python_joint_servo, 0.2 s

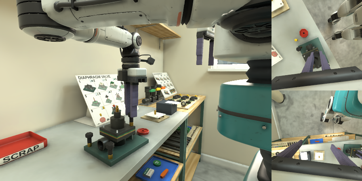R joints 132 65 -97 121 -59 107 -121, 322 -280 1149, 0 0 -100, 0 100 0, 128. L joints 89 36 -90 109 90 -90 155, 420 124 954, 0 0 -100, -99 14 0, 24. Torso joints 390. Base. Camera 11 480 1113, 73 -67 -13, -68 -73 0
right.servo_j([2.296, 1.143, -1.694, 2.110, -1.024, 1.868, -2.110])
right.gripper.move(0.128)
left.servo_j([1.562, 0.620, -1.565, 1.897, 1.563, -1.574, 2.706])
left.gripper.move(0.024)
torso.move(0.390)
base.move(0.000, 0.000, 0.000)

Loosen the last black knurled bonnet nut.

left.servo_j([1.569, 0.621, -1.574, 1.901, 1.567, -1.568, 2.388])
left.gripper.move(0.039)
